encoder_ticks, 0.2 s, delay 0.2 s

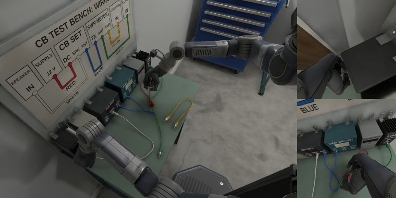R joints 63 63 -93 86 76 -55 62, 524 -198 951, -13 70 -70, 82 -31 -47, 12, tips 17 28 106, 17 66 108, 6 43 74, -10 40 66, -21 39 60. L joints -3 40 -7 59 -11 -87 106, 622 180 888, 29 -39 -87, -1 -91 41, 0, tips 15 -38 105, 19 -56 108, 7 -45 62, -10 -43 56, -22 -42 51. Torso joints 670. Base. Camera 270 278 1602, 29 -53 -80, -88 -47 -1
2764,2767,991,3025,2908,1422,2753,12,17,28,106,17,66,108,6,43,74,-10,40,66,-21,39,60,2015,2498,1966,2723,1920,1062,3260,0,15,-38,105,19,-56,108,7,-45,62,-10,-43,56,-22,-42,51,670,0,0,2048

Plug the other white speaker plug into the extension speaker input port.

2768,2767,990,3031,2907,1422,2755,12,17,28,106,17,66,108,6,43,74,-10,40,65,-21,39,60,2019,2482,1966,2748,1919,1059,3252,0,20,-57,92,23,-37,93,7,-45,62,-10,-44,56,-21,-42,51,670,0,0,2048
